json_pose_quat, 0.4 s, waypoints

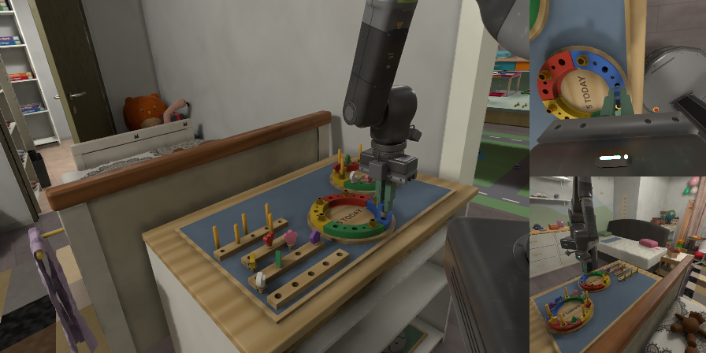R 414 202 73, 0 0 -100, -55 -84 0, 8. Base. Camera -276 232 439, 87 32 -39, 31 -95 -9
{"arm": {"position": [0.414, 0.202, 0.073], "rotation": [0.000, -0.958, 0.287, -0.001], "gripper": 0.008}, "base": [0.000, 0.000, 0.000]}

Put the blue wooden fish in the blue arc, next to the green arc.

{"arm": {"position": [0.416, 0.201, 0.072], "rotation": [0.001, -0.958, 0.287, -0.001], "gripper": 0.000}}
